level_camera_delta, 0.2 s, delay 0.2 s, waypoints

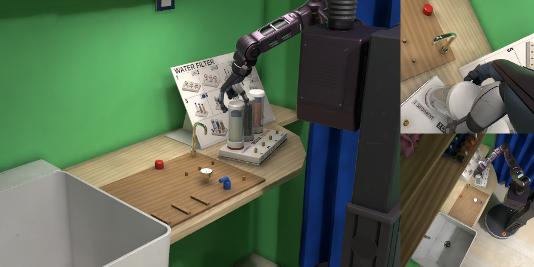R 115 557 1669, 32 95 -3, -88 30 37, 67, tips 13 -1 104, 20 79 105, 5 79 105, -8 34 53, -18 33 47. Base. Camera 733, 0 36 93, 100 0 0

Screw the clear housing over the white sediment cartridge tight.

R501500501500400500499t500501500i500501500m500500500r500500502l500500503 B500500500
